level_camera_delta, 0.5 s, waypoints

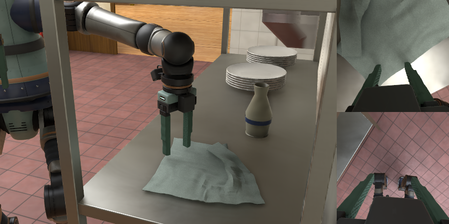R -413 260 786, 0 100 0, -98 0 -20, 80. L 19 401 761, 0 100 1, -77 1 -63, 50. Camera 432, 0 38 92, 100 0 0

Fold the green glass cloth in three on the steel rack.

R500500500 L500504500
